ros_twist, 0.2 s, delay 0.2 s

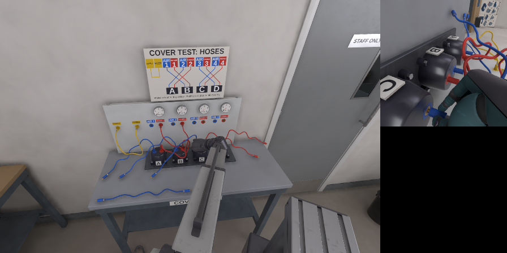R 306 -675 957, 39 -72 -57, 83 54 -11, 0, tips 16 38 122, 16 60 122, 7 32 70, -8 29 63, -17 28 72. Base. Head -64 35. Camera -10 91 1696, 35 -74 -58, -90 -43 0

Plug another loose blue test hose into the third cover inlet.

twist: {linear: {x: 0.001, y: -0.003, z: -0.002}, angular: {x: 0.00, y: 0.00, z: 0.00}}
gripper: {position: 0.000}
thumb: {thumb_x: 0.000, thumb_y: -0.006, thumb_z: 0.002}
index: {index_x: -0.001, index_y: 0.010, index_z: 0.001}
middle: {middle_x: 0.000, middle_y: 0.000, middle_z: 0.000}
ring: {ring_x: 0.000, ring_y: 0.000, ring_z: 0.000}
little: {little_x: 0.004, little_y: -0.005, little_z: 0.000}
cmd_vel: {linear: {x: 0.000, y: 0.000}, angular: {z: 0.00}}
head: {pan: 0.00, tilt: 0.00}
